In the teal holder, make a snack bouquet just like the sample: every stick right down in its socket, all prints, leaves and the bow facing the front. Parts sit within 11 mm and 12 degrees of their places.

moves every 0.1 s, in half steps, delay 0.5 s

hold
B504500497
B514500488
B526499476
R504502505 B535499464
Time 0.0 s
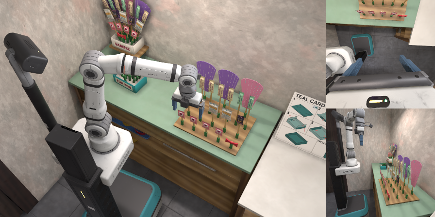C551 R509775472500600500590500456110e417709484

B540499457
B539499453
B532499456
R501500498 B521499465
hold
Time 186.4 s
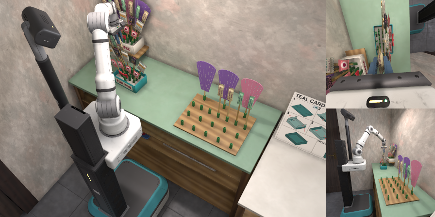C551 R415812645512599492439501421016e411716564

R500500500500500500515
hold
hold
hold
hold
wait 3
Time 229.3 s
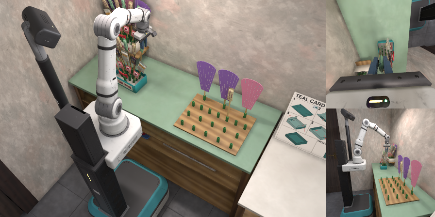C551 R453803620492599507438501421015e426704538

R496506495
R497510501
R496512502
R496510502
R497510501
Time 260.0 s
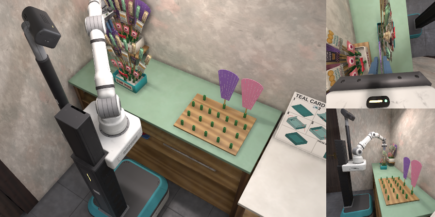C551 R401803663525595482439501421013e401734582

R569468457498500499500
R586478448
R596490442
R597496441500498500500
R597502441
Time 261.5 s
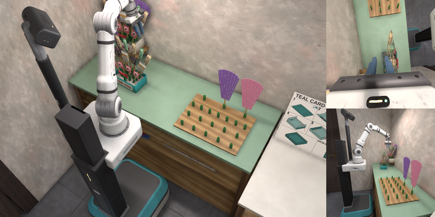C551 R452790633525595481441500420022e421711556

R598504444
R597504441
R597504441
R597504441
R597504441499498497500
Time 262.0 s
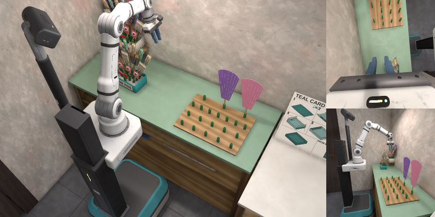C551 R478792618526595481441500419022e428708547

R596504442
R596504442
R598504444
R599504442
R597504441498498499500
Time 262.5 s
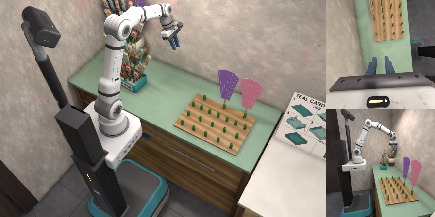C551 R503793602526595481441500419022e437707541

R595504440
R597504441
R599504442
R597504441
R596504442501498498500
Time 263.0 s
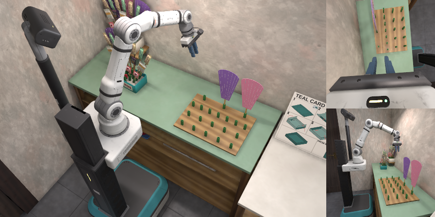C551 R529794587527595481442500419022e447710538

R596504442
R597504441
R597504441
R597504441499498497500
R597504441
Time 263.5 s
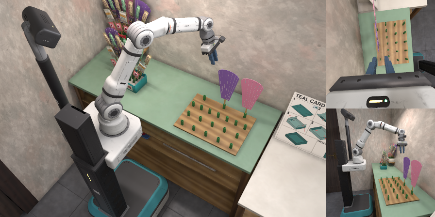C551 R554796572527594481443500418022e460715536

R596506443
R593508448
R583510453
R564510466
R541508478
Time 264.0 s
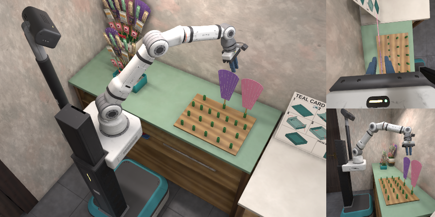C551 R580797557528594482444501417022e477726533

R520504489
hold
hold
hold
hold
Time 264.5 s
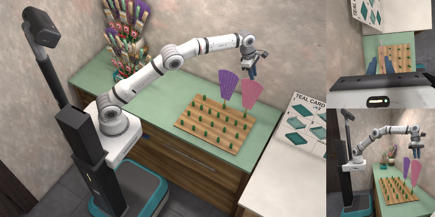C551 R601799545528594482444501417022e494744530

hold
R502508501
R504518500
R504530500
R503536499
R500532500
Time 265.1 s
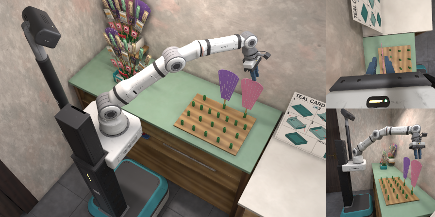C551 R602799544529594482444501417022e496747529

R498524499
R500512500
R500504500
hold
R497500501500498500478
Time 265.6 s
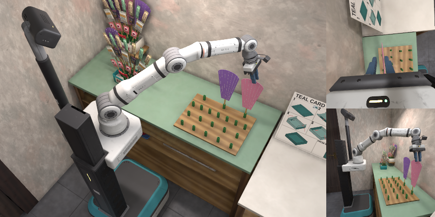C551 R603806544529594482444501417022e497748529

hold
R500498500
hold
hold
hold
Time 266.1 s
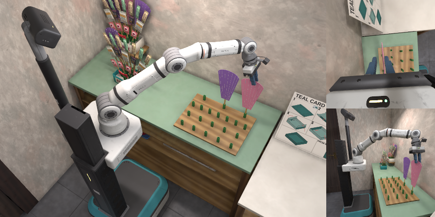C551 R603808544529594482444501417022e497748529

hold
hold
R500484500
R500468500
R500454500
R498448499
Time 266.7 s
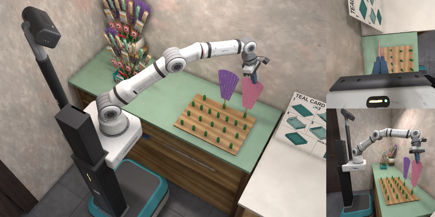C551 R603808544529594482445501417000e497748529

R495448493498498499500
R491452488497496498500
R472458488495494497500
R450466499494494499500
R424474516496496500500
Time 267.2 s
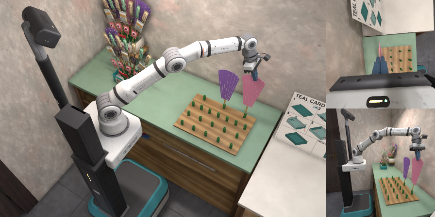C551 R603801544529594482445501417000e496748529

R409482533
R401488547
R399490554
R400494557
R401496558502502501500
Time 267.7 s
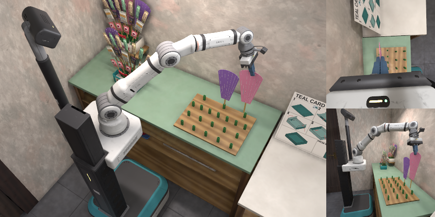C551 R595791543531593480448498414000e490738528

R401496558502504501500
R401494558502504501500
R401496558
R401496558502502501500
R402496556502502501500
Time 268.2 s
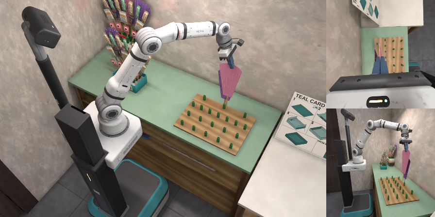C551 R570788556531593479449498414000e469719530

R402496556502502501500
R401496558501502503500
R402496561501502503500
R403496559502502501500
R403496559502504501500
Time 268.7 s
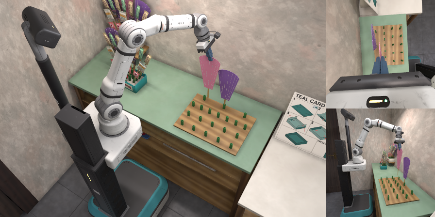C551 R544787571531593480446500416000e453710532

R403496559
R404498562502502501500
R404498562
R404498562502502501500
R404498562
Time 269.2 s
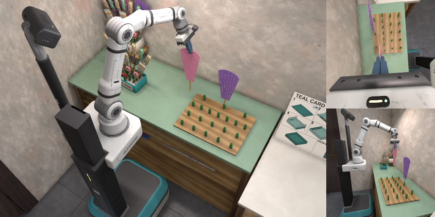C551 R518786586531593480445500417000e440705533

R405498560502502501500
R405498560502502501500
R404496562502502501500
R404498565502502501500
R405498563502502501500
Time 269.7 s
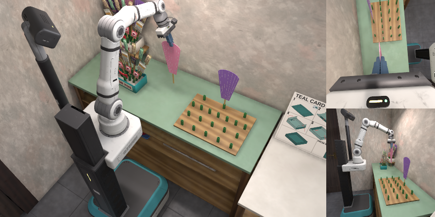C551 R493785602530593480443501418000e431704536

R405498563502502501500
R404498562
R404500562502502501500
R405500560
R409500553501502503500
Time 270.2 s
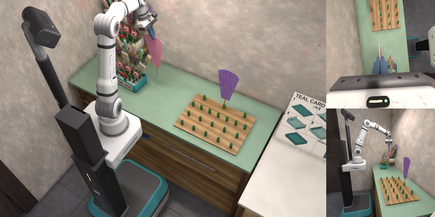C551 R467785618530593481442502419000e425705542

R417500547499504502500
R436502534
R457502521499502502500
R479500509
hold
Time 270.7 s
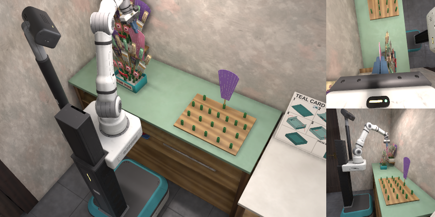C551 R442785634529594481441503420000e418710553

hold
hold
R500502500
R501504503
R501504503
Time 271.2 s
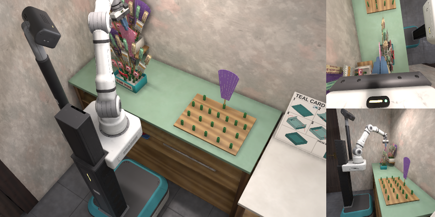C551 R430785640528594480439501421000e413714560

R501504503
R499506502
R499510502
R500512500
R500512500
R500510500
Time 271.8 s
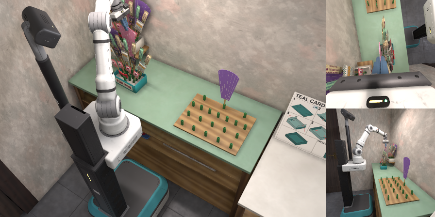C551 R430786641528594480439501421000e413714561

R500512500
R500512500
R501512498
R500510500
R500510500
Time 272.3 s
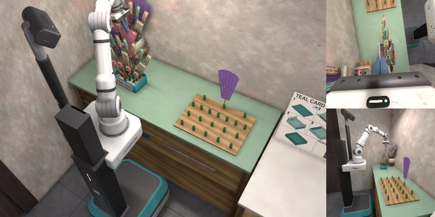C551 R430788641528594480439501421000e413715562

R500512500
R500512500
R500510500
R500510500
R500512500
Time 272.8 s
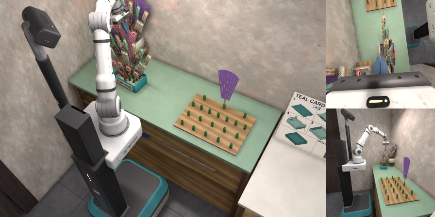C551 R430791641528594480439501421000e413715562

R500512500
R500510500
R500508500
R500508500
R500508500
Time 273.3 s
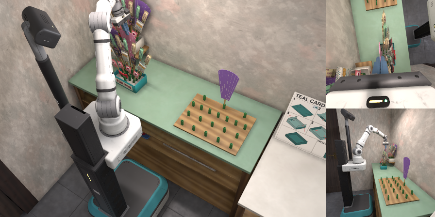C551 R430794641528594480439501421000e413715563

R500506500
R500500500
hold
hold
hold
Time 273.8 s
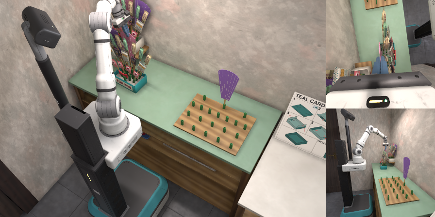C551 R430797641528594480439501421000e413716564

hold
hold
R500500500500500500513
hold
hold
hold
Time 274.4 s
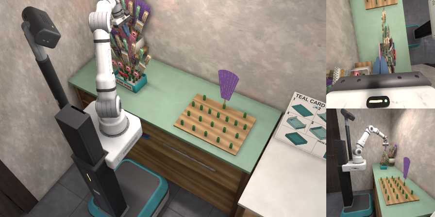C551 R430797641528594480439501421000e413716564

hold
hold
R501484498
R501468498
R505460496
R511464493502500501509
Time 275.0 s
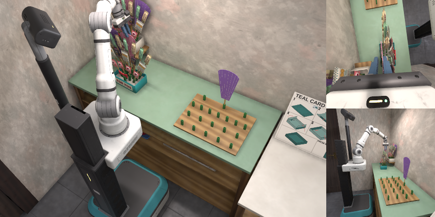C551 R430797641528594480439501421013e413716564

R528468484501500503500
R547472474501500503500
R572482461502498504500
R588492452504498505500
R597500445504498505500
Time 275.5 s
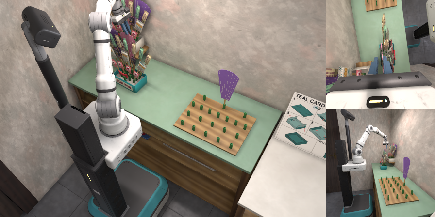C551 R430791641528594480439501421013e413715562

R599506445504498505500
R598510446504498505500
R598510446504500505500
R598510446504500505500
R597510445503498506500
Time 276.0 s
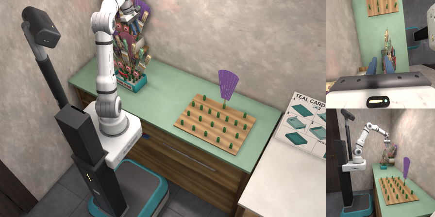C551 R447786632524595483440501420022e419710553

R597508445504498505500
R599510445504498505500
R598510446504498505500
R598510446502498504500
R598510446502500504500
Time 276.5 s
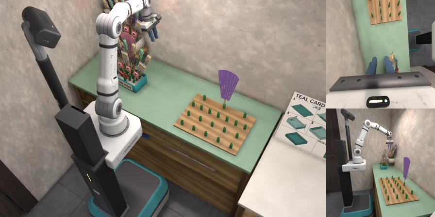C551 R473789618519597487441501420022e427706543

R598510446504500505500
R598510446504498505500
R598510446504498505500
R598508446504498505500
R599510445502498504500
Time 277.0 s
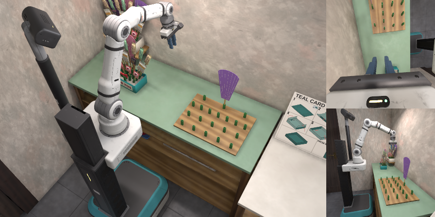C551 R499791604515598490442500419022e436706538

R599510445502500504500
R598510446504500505500
R598510446504498505500
R597510445504498505500
R597510445504498505500
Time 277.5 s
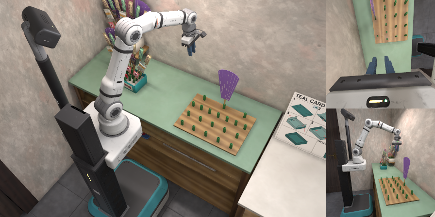C551 R525794590510599494443501418022e448710536

R598510446504498505500
R594512450502500504500
R583514456502500504500
R563510467
R543508479502500501500
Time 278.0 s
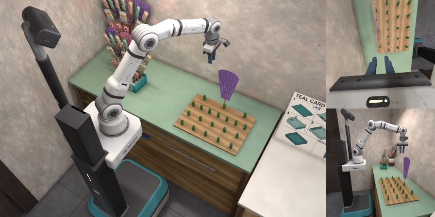C551 R551797576504600498444501417022e465718535

R521504491
hold
hold
hold
hold
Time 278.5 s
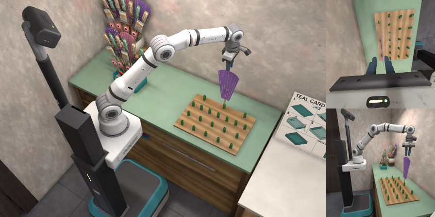C551 R572800564501600500444501417022e483732532

R498508499
R496518500
R497530498
R498538499
R500536500
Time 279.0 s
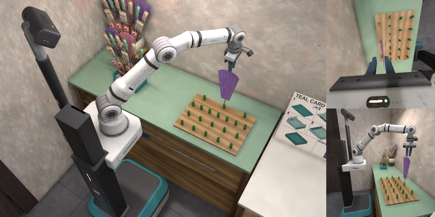C551 R573800564501600501444501417022e486734532

R500526500
R500512500
hold
R500500500
R498500499500500500478
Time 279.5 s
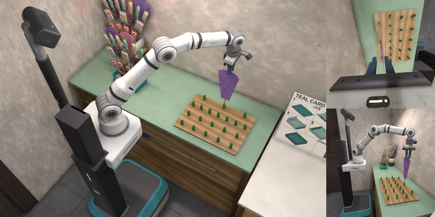C551 R573807564501600501444501417022e486734532

hold
hold
hold
hold
hold
hold
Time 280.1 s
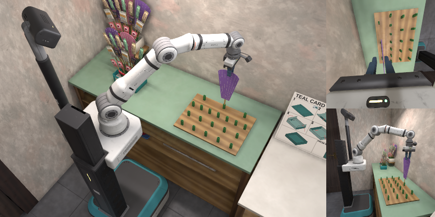C551 R573809564501600501444501417022e486735532

hold
R500484500
R500468500
R500452500
R499448502
R491450504502500501500
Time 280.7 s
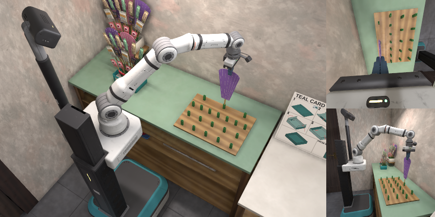C551 R573809564501600500444501417000e486735532

R481460510
R458468520502500504500
R434474531502502504500
R410480543503502506500
R397486549505502507500
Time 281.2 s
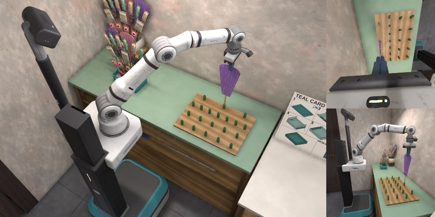C551 R573800564501600500444501417000e485734532

R394492551505502507500
R394494551505502507500
R392496550507502508500
R392496550507502508500
R394496551505502507500
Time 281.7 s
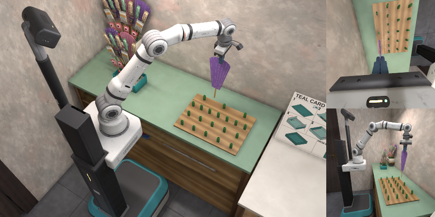C551 R557793571497600503443501418000e476725532

R393496553505502507500
R393498553507502508500
R394498551507502508500
R395496550507502508500
R394496551505502507500
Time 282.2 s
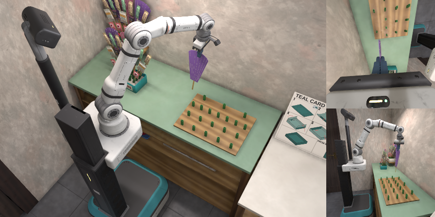C551 R529792585491599508442501419000e458713533

R394498551505502507500
R394498551507502508500
R394498551507502508500
R395498552505500507500
R400498548505500507500
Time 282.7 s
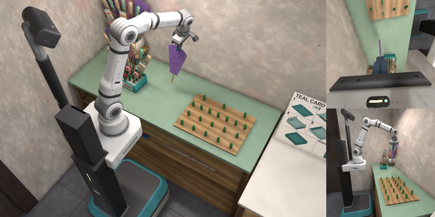C551 R501791598485598513440501420000e444706532

R410500543505500507500
R431502531
R455502522
R479502513
R494500503501500503500
